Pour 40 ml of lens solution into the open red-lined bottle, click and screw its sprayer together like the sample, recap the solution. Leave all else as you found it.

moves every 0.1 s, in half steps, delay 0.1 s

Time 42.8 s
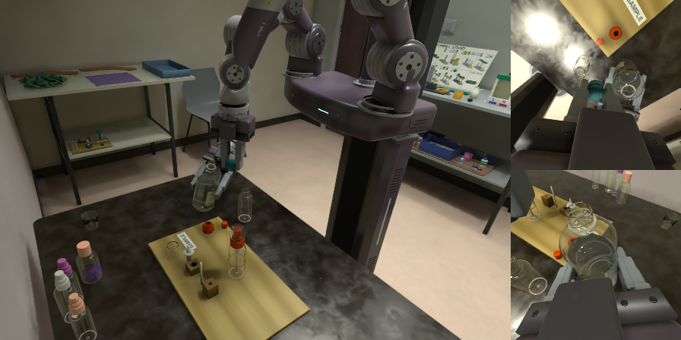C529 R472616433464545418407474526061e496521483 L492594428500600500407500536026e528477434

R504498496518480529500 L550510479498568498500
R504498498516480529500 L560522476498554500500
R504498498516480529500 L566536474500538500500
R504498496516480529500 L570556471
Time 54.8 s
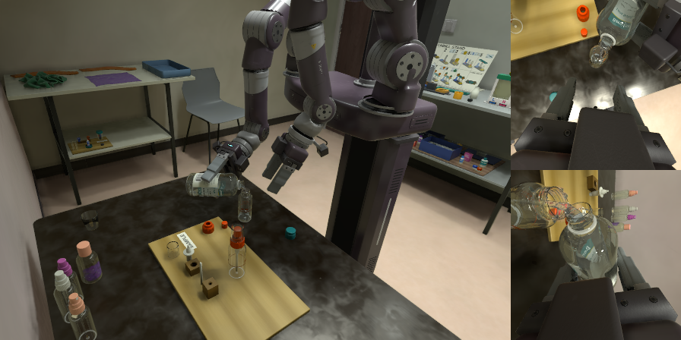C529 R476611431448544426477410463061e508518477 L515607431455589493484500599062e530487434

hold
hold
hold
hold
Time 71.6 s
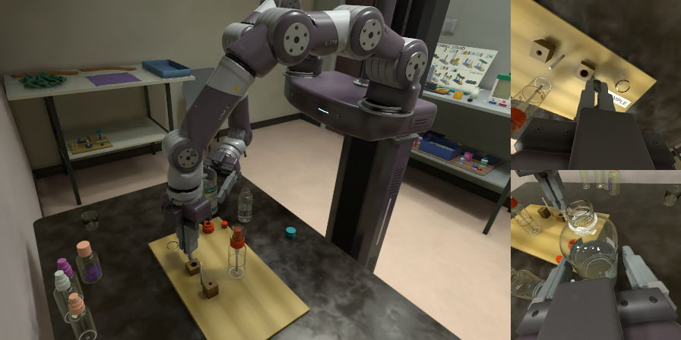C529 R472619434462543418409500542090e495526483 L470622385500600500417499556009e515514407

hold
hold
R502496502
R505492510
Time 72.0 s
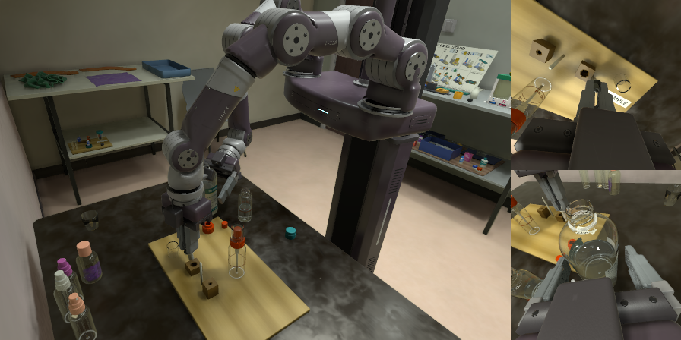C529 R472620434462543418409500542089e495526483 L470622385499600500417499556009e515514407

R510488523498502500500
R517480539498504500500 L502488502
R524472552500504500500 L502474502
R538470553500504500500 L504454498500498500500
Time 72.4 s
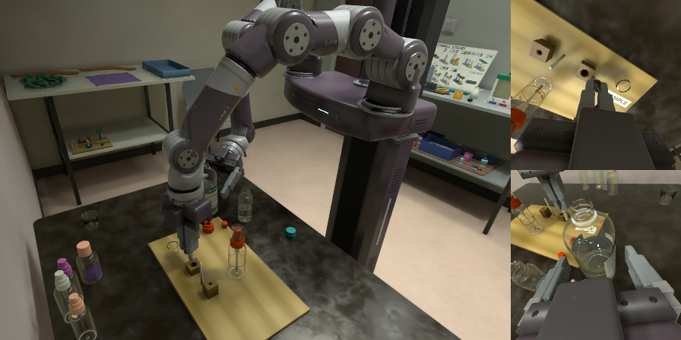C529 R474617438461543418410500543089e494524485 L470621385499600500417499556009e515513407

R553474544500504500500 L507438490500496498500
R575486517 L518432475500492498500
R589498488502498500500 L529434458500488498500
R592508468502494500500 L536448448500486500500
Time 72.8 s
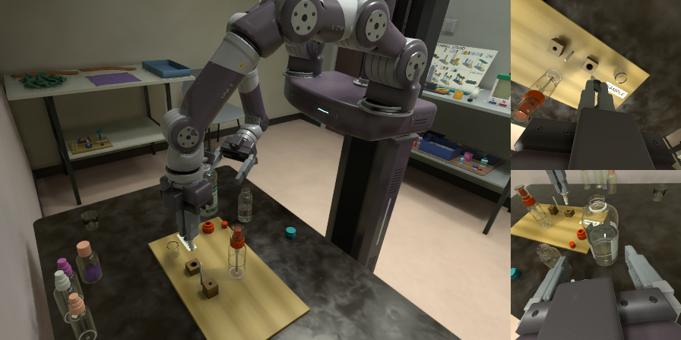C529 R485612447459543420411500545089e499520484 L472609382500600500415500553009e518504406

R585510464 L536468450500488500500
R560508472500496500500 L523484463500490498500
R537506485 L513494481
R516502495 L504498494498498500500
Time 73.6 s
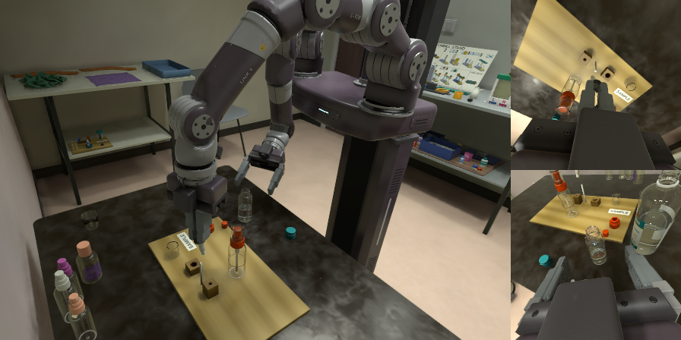C529 R505615439462544419409500542089e520523471 L479601371500600500410500544009e523499401

L495506512499500508500
L490510521501500514500
L488514527501500518500
L486522529501500520500
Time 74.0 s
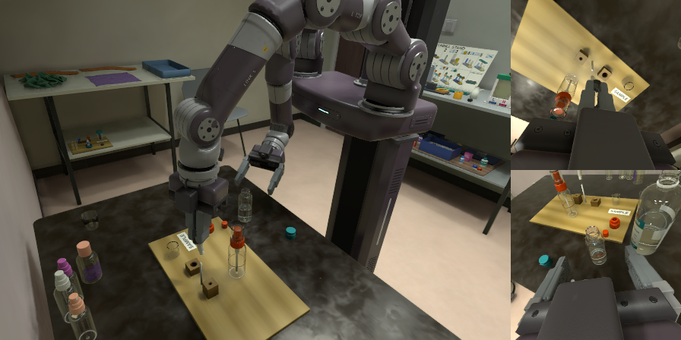C529 R504615439462544419409500542089e520523471 L478603373494600500410495544009e524498401

L486528527499500518500
L488536523499500512500
L493540520
L493538514
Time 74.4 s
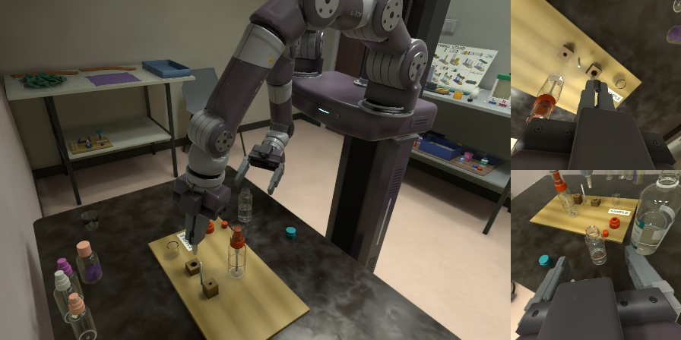C529 R504615439462544419409500542089e520523471 L475610379483598500411484544009e523500403

L495532508500500502500
L498526506
L502520504
L502516502
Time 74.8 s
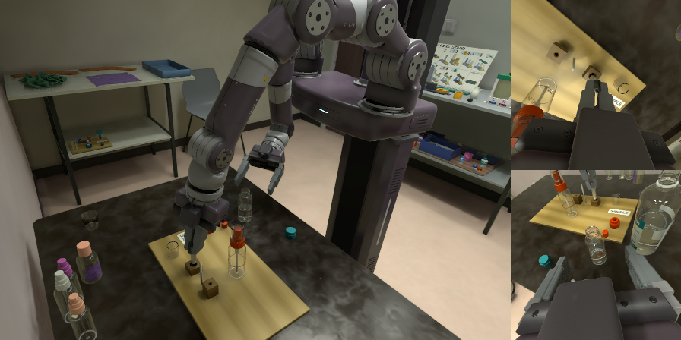C529 R504615439462544419409500542089e520523471 L474618380482598501412483544009e521506403

L502514502
L500508502
L502504502
hold
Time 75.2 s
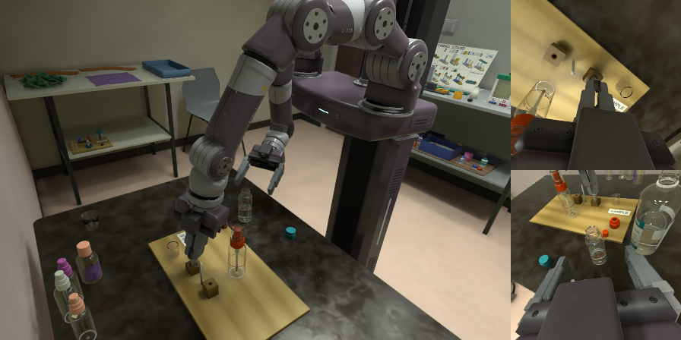C529 R504615439462544419409500542089e520523471 L474621380481598500412483544009e520508402

hold
hold
hold
hold
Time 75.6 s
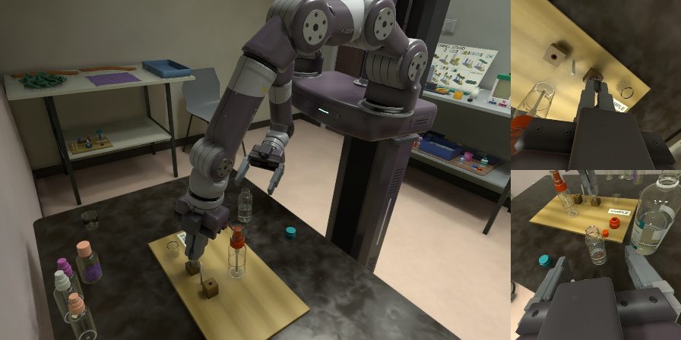C529 R504615439462544419409500542089e520523471 L474621380481598500412483544009e520509402

hold
hold
L502498504500500500510
L502498504500500500506
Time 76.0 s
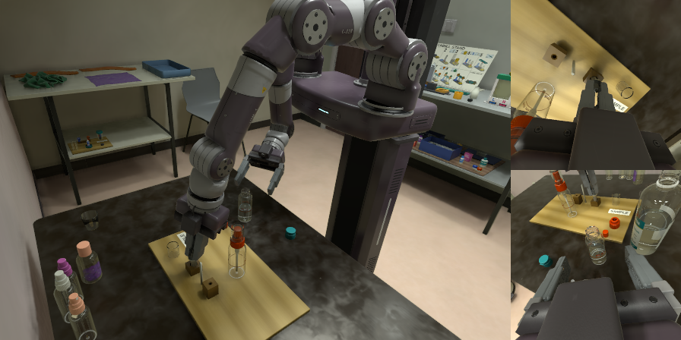C529 R504615439462544419409500542089e520523471 L474621380481598500412483544009e520509402

hold
hold
L500496500500502498500
L500498502500502494500
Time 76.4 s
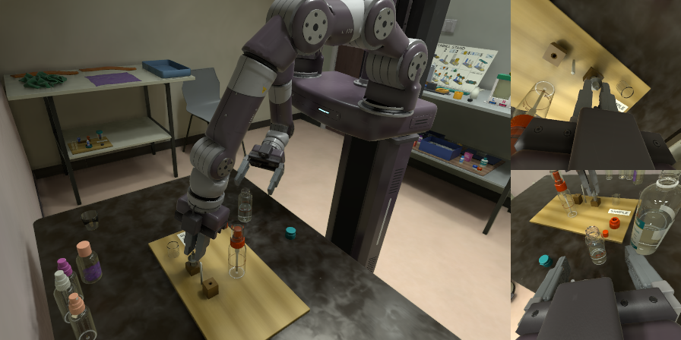C529 R504615439462544419409500542089e520523471 L474622381481598500412483544015e520509402

L500500502499504490500
L500500502499508486500
L502498500499508484500
L502498500497508482500
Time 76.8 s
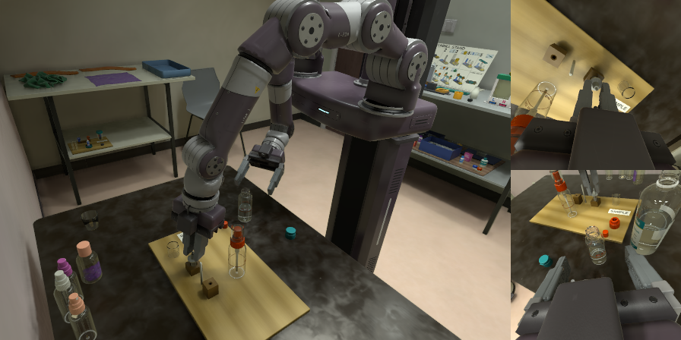C529 R504615439462544419409500542089e520523471 L474622381489599501412490547015e519510403

L502500502499506486500
L500502502499504492500
L500502500498502496500
L502500502
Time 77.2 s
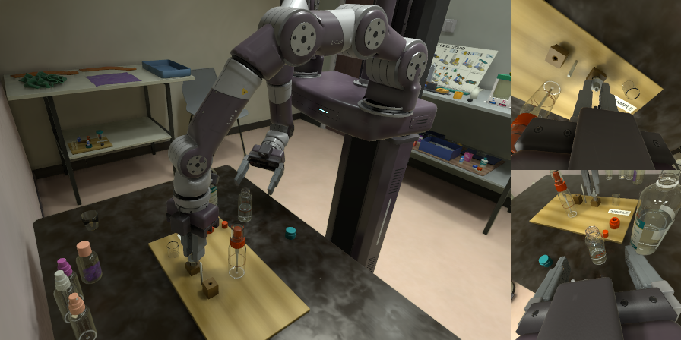C529 R504615439462544419409500542089e520523471 L474622380499600500414499551015e516514404

L502500502500500500500
hold
hold
hold
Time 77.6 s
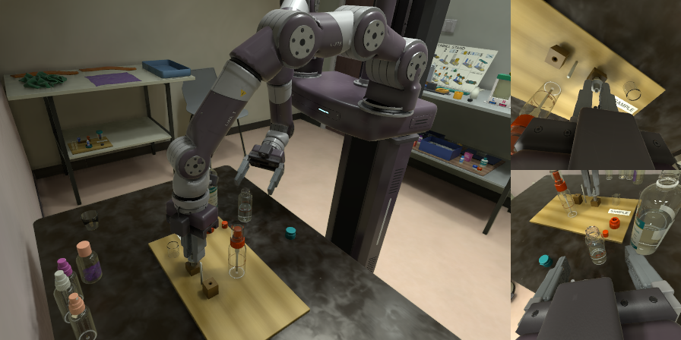C529 R504615439462544419409500542089e520523471 L474623380500600500414500551015e516515404

L500498502
hold
L500500502
L500502502
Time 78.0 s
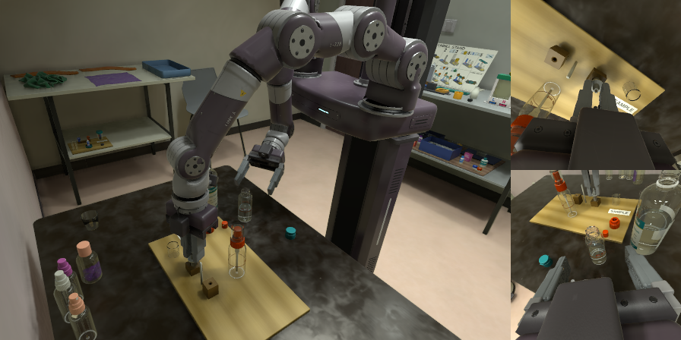C529 R504615439462544419409500542089e520523471 L474623380500600500414500551015e516515404

hold
L502500502
hold
hold
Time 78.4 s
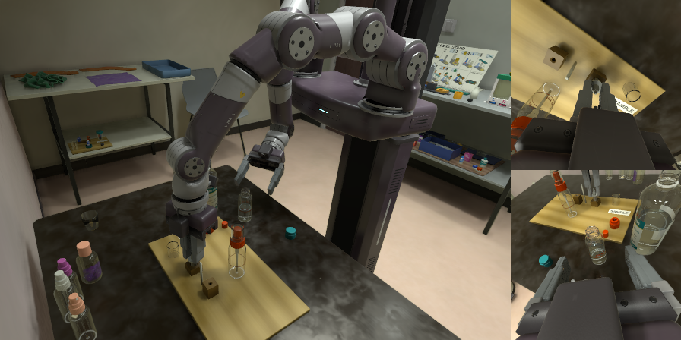C529 R504615439462544419409500542089e520523471 L474623380500600500414500551015e516515404

L500498502500500500485
hold
hold
hold
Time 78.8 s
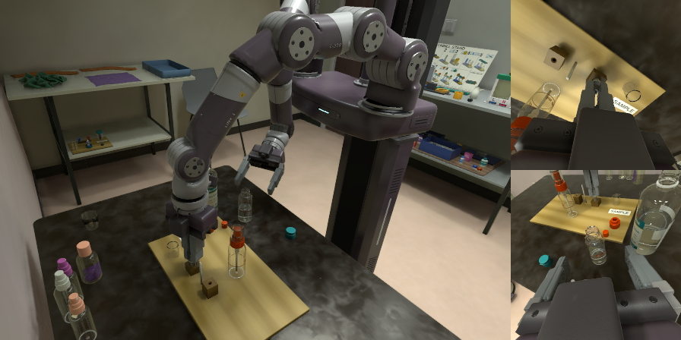C529 R504615439462544419409500542089e520523471 L474623380500600500414500551009e516515404

hold
hold
hold
hold
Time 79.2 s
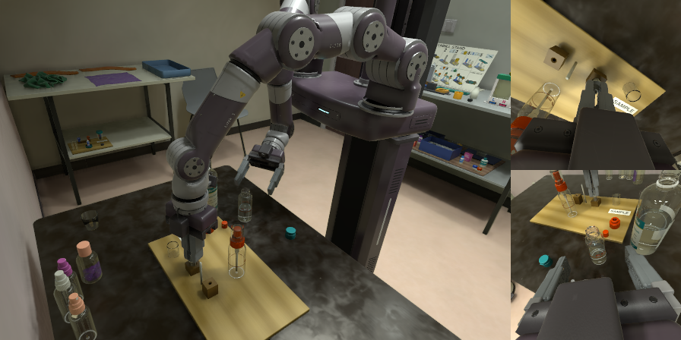C529 R504615439462544419409500542089e520523471 L473623380500600500414500551009e516515404

hold
L502494502
L502486502
L502472502
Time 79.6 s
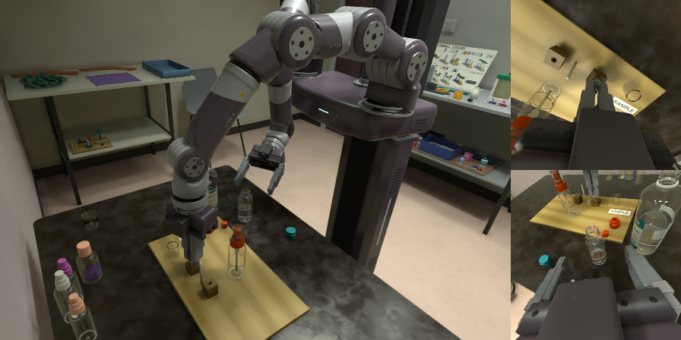C529 R504615439462544419409500542089e520523471 L474623380500600500414500551009e516515404

L502462500
L502448498
L506438494
L511438487500498498500
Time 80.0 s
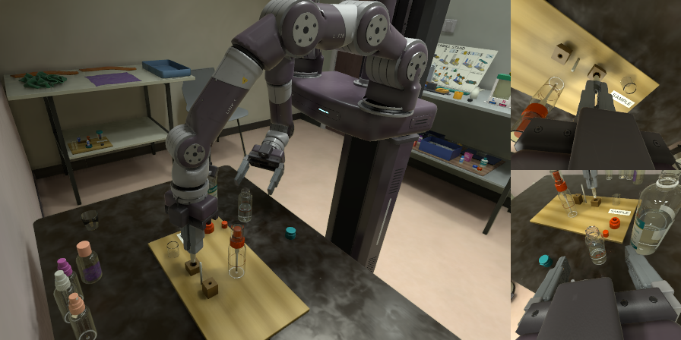C529 R504615439462544419409500542089e520523471 L474615380499600500414500551009e517509404

L513444479500494498500
L518462471500492500500
L520478467500490500500
L518488473500490500500
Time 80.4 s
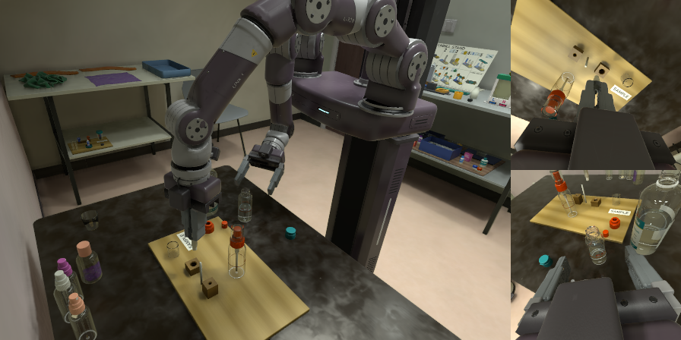C529 R504615439462544419409500542089e520523471 L476604375500600500412500548009e521500403

L511492481500494500500
L507496492
hold
hold
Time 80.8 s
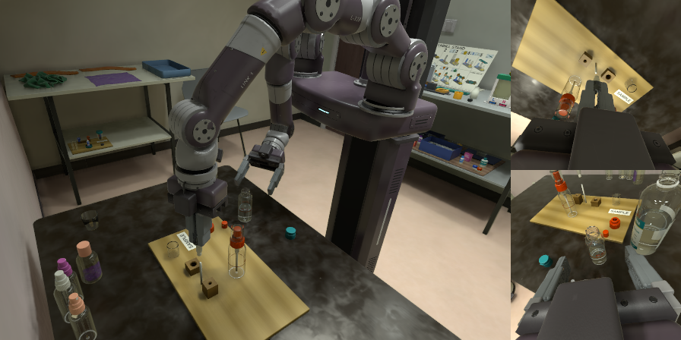C529 R504615439462544419409500542089e520523471 L479603371500600501410499544009e523500400

R498502494500500500466 L502506502
R493506485 L502512502
R488512475 L502514502
R484518465 L502514502
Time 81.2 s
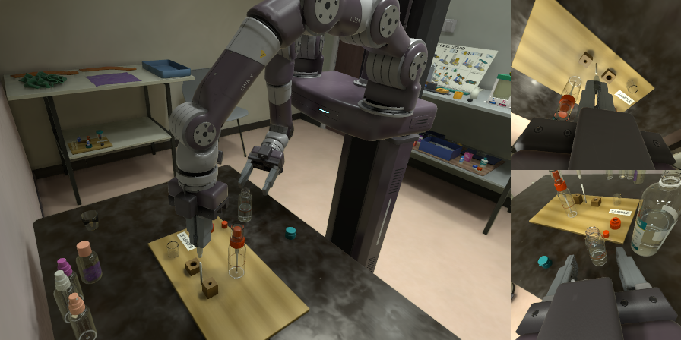C529 R504616437462544419409500542055e520523470 L479604371500600501410500544009e523501400

R483520463 L502512502
R485518463 L502508502
R488514471
R493506483
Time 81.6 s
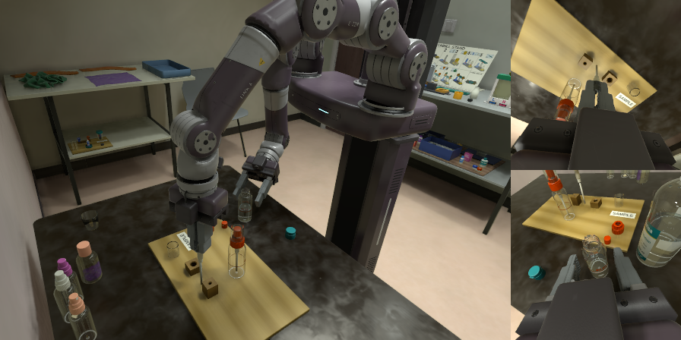C529 R500620428462544419409500542055e519527469 L479607371500600501410500544009e522503400

R496502494 L502498502
hold
L500498502
hold
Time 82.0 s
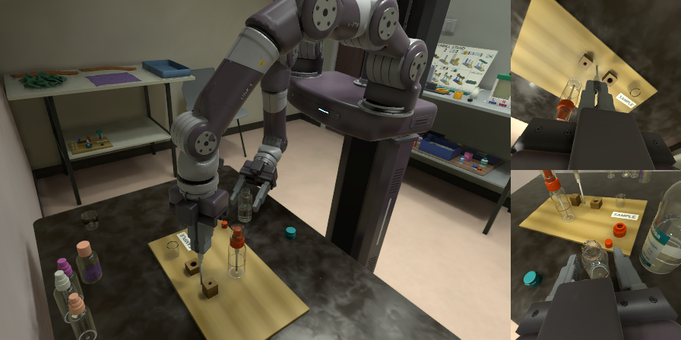C529 R499621426462544419409500542055e518528468 L479608370500600500410500544009e522503399

hold
hold
R502498502498498502492 L502500502
hold
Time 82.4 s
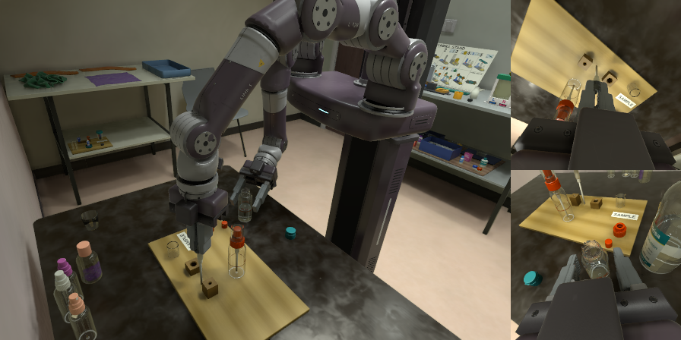C529 R499621426462544419409500542055e518528468 L479608370500600500410500544009e522503399

R500498502500500500500 L502502502
R500498502500500500492 L502504502
R502498502500500500500 L500506502
R502498504500500500492 L500506502
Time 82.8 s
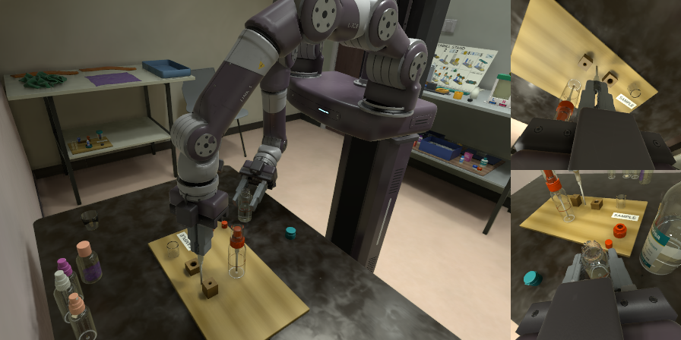C529 R498621426463544418409499541039e518528468 L479609370500600501410500544009e522504399

L502508504
R500498502500500500492 L502510504
L502516502
R500500500 L502522502
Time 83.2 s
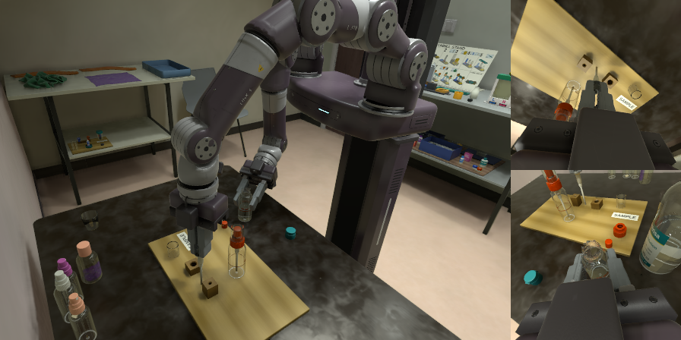C529 R499621426463544418409499541036e518528468 L479610371499600500410499544009e522505399

L504526502
L504530504
L506530504
hold
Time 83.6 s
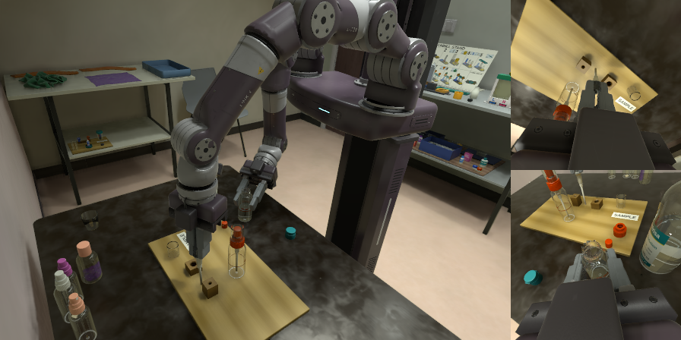C529 R499621426463544418409499541036e518528468 L478611370499600500410499544009e521506399

hold
hold
hold
R498500498
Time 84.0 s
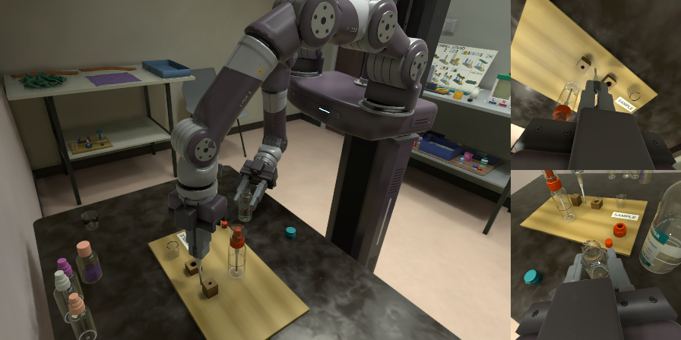C529 R499621426463544418409499541036e518528468 L478611370499600499410499544009e521506399

R498500496
hold
R498500498
hold
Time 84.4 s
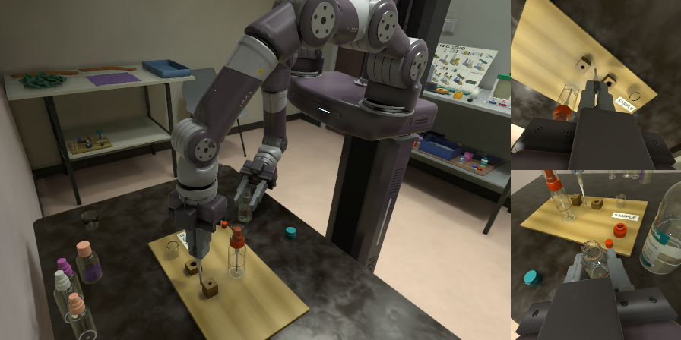C529 R499621426463544418409499541036e518528468 L478611370499600499410499544009e521506399

hold
L508522505
L508514507
L506506504
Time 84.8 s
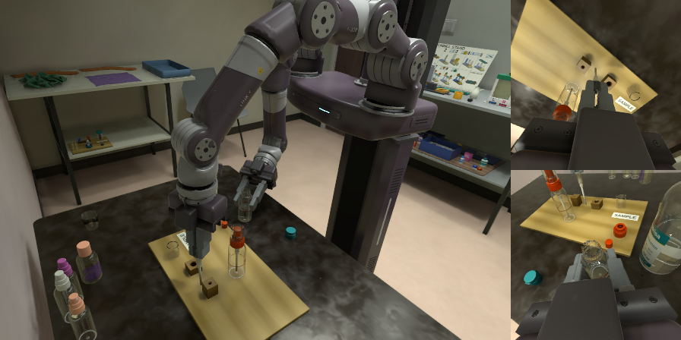C529 R499621426463544418409499541036e518528468 L479610370499600499410499544009e521506399

L506498504500498498500
L507486509
L509470519500498500500
L512452535500496500500
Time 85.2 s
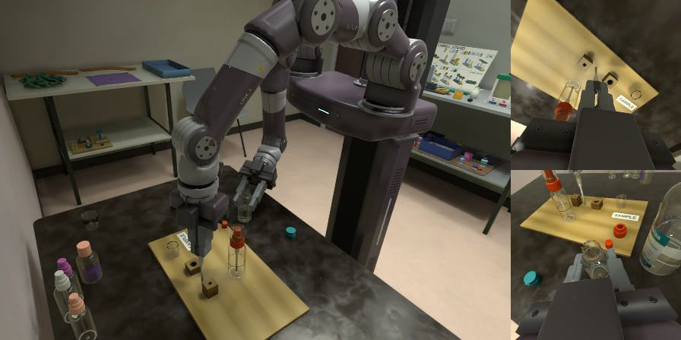C529 R498621426463544418409500541036e518528468 L479609371500600500410500543009e522504400

L519442549500494500500
L524432566500492498500
L527426578502490498500
L530432586502492498500
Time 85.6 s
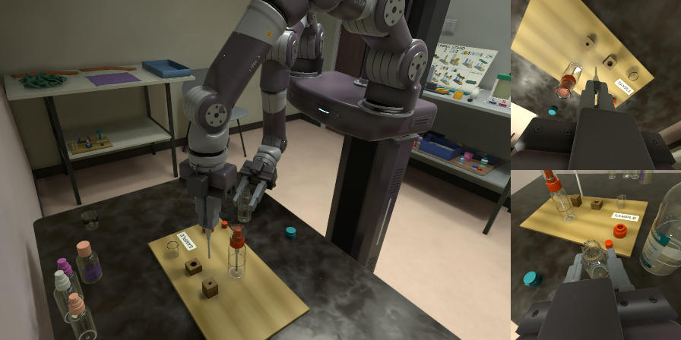C529 R498621425463544418409499541036e518528468 L483597381499600499408500539009e526490407

L534444593502494498500
L535462601
L537478607
L537490607502502500500
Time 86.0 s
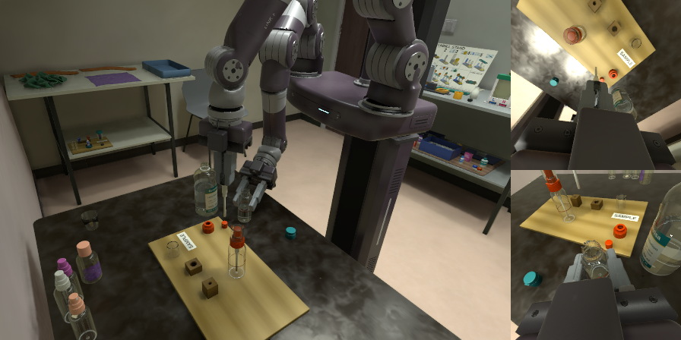C529 R498621425463544418409499541036e518528468 L490585400499600499406500535009e532475419

L537498607502504500500
L534502595502506498500
L527504574502506498500
L519506549
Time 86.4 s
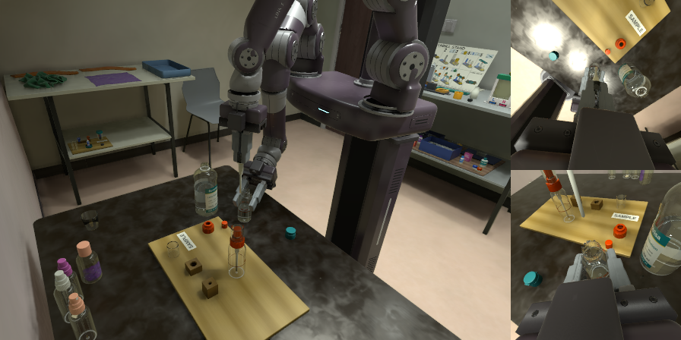C529 R498621426463544418409500541036e518528468 L498585422500600499407500537009e537469431

L510506529500502500500
L505502514
hold
hold
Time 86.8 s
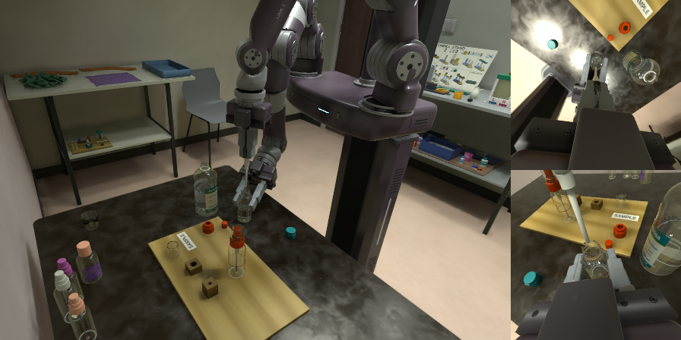C529 R498621426463544418409500541036e518528468 L500586429500600499408500539009e537469435

hold
hold
hold
L500500500
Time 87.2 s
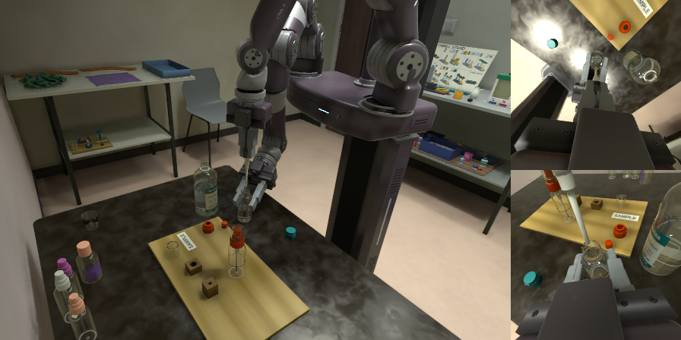C529 R498621426463544418409500541036e518528468 L500586429500600499408500539009e537469435

hold
hold
hold
L502502502
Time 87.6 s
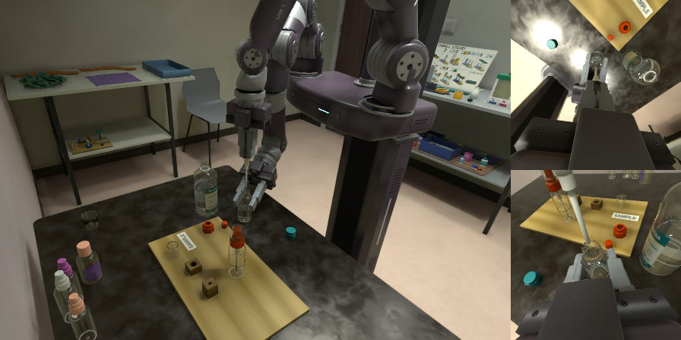C529 R498621426463544418409500541036e518528468 L500586429500600499408500539009e537469435

L502508504500500502500
L502520504498500502500
L502534504498500502500
L502548504
